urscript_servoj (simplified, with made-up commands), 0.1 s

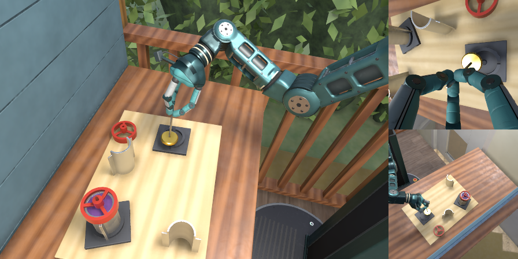R joints 12 28 86 67 -87 116, 588 64 179, 21 45 -87, -37 -79 -50, 2, tips 0 -7 152, 8 5 152, -9 5 152. Torso joints 771. Base. Camera 371 549 711, 19 -63 -75, -93 -36 6
servoj([0.2166, 0.4829, 1.4996, 1.1610, -1.5200, 2.0326])
rq_move(252)
set_thumb([0.000, -0.007, 0.152])
set_index([0.008, 0.005, 0.152])
set_middle([-0.009, 0.005, 0.152])
set_torso([0.771])
set_base([0.000, 0.000, 0.0000])

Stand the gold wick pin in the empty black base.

servoj([0.2639, 0.5083, 1.4503, 1.1769, -1.5544, 1.9929])
rq_move(255)
set_thumb([0.000, -0.003, 0.150])
set_index([-0.001, 0.001, 0.147])
set_middle([-0.001, 0.001, 0.147])
set_base([0.000, 0.000, -0.0001])
